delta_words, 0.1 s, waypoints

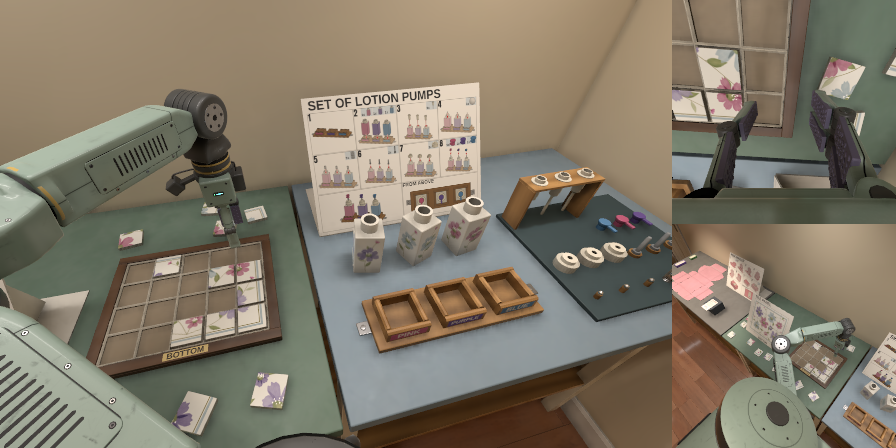R -217 448 473, 1 100 -1, -31 1 95, 62. Base. Camera 512, 0 68 74, 100 0 0

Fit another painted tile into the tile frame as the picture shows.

R right 16 down 12 away 112 ccw 5 B500500500
